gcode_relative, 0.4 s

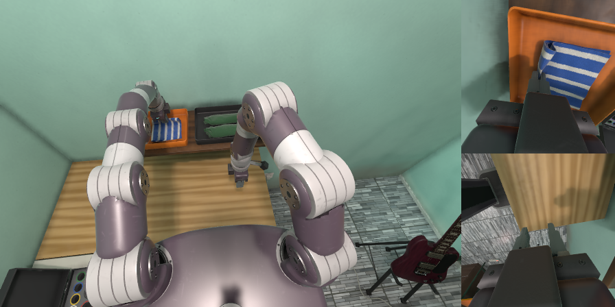R 386 -79 1082, 0 0 -100, 100 0 0, 40. L 689 233 1156, 27 0 -96, -96 0 -27, 3. Base. Head -6 56. Camera 15 -6 1844, 55 -6 -83, -10 -100 0

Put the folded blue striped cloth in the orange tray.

T2 G91 G1 X0.7 Y-0.5 Z-0.1 A-0.1 B-0.3 C0.0 S0.5
